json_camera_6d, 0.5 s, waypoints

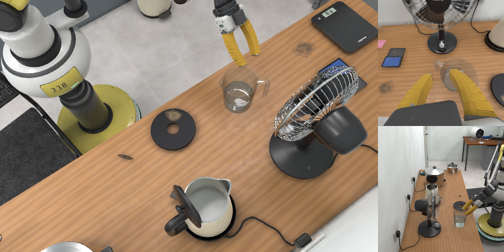R 195 -216 1012, 46 76 45, -73 62 -29, 44. Camera 1036, -8 -41 -91
{"arm": {"position": [0.195, -0.216, 1.012], "rotation": [0.502, 0.195, -0.843, -0.732, 0.616, -0.293], "gripper": 0.044}}

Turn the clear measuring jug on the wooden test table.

{"arm": {"position": [0.211, -0.182, 1.063], "rotation": [0.490, 0.217, -0.844, -0.752, 0.596, -0.283], "gripper": 0.044}}
